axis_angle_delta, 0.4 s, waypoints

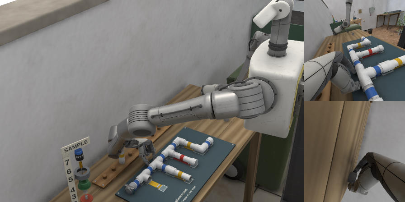R 526 -661 16, 33 -82 -47, 93 37 0, 17, tips 15 27 134, 16 74 136, 7 47 80, -11 44 72. L 547 79 32, -40 6 -91, 14 99 0, 16, tips 15 -28 134, 16 -73 136, 7 -47 80, -11 -44 71. Base. Camera -135 1336 1245, 40 -75 -52, -89 -45 -4

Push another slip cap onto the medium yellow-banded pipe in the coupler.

right position: 0.0 0.0 2.2; gripper: 0.1; thumb: 0.1 1.4 -0.3; index: 0.2 -1.5 -0.4; middle: 0.0 0.0 -0.5; ring: 0.0 0.0 -0.5
left position: 0.0 0.0 0.0; gripper: 1.6; thumb: 0.0 0.0 0.0; index: 0.0 0.0 0.0; middle: 0.0 0.0 0.0; ring: 0.0 0.0 0.0
base: 0.0 0.0 0.0
